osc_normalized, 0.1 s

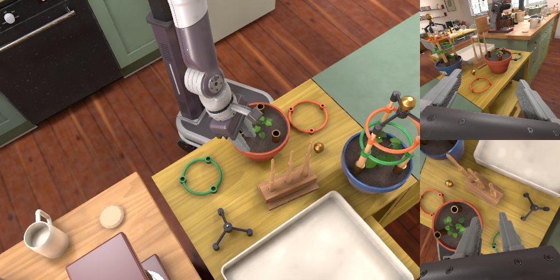R 393 -504 1052, 35 5 -94, 8 -100 -2, 32. L 326 62 1042, 17 -97 -19, -94 -11 -32, 94. Base. Camera 623 -911 1876, -33 39 -86, 88 46 -12

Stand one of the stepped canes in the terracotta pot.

[0.003, -0.006, -0.003, 0.000, 0.000, 0.000, 0.33, 0.000, 0.000, 0.000, 0.000, 0.000, 0.000, -1.00, 0.000, 0.000, 0.000]
